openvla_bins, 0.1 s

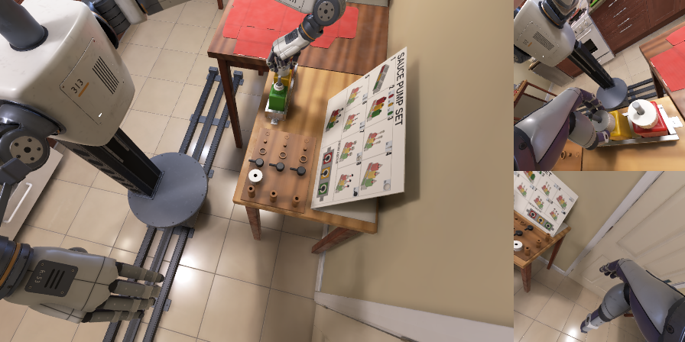R -214 162 409, 3 40 92, 97 20 -12, 96, tips 15 -12 123, 21 106 124, 4 106 125, -13 107 122, -28 104 102. L 87 -345 845, 3 40 92, 100 -8 1, 35, tips 14 -21 124, 24 -71 125, 6 -71 125, -10 -43 56, -22 -42 51. Base. Camera 1626, -3 -40 -92

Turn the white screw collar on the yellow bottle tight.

128 128 128 128 128 128 255 128 128 128 128 128 128 128 128 128 128 128 128 128 128 128 128 128 128 127 131 133 55 128 128 128 128 128 128 128 128 128 128 128 128 128 128 128 128 128 128
